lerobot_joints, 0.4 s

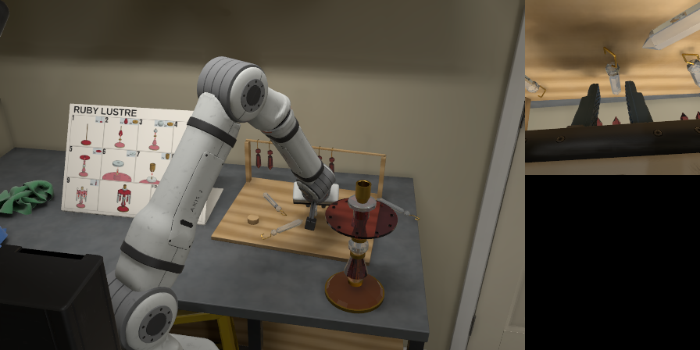R joints 31 33 111 98 25 -125, 655 -245 867, 70 5 -71, -7 100 1, 30. Torso joints 426. Camera -516 -348 1607, 85 18 -49, 20 -98 -2
{"j1.pos": 31.1, "j2.pos": 33.0, "j3.pos": 111.4, "j4.pos": 98.4, "j5.pos": 24.6, "j6.pos": -125.1, "grip.pos": 27, "t1.pos": 425.6}

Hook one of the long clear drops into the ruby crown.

{"j1.pos": 29.9, "j2.pos": 36.2, "j3.pos": 108.7, "j4.pos": 100.4, "j5.pos": 24.2, "j6.pos": -126.6, "grip.pos": 27, "t1.pos": 425.7}
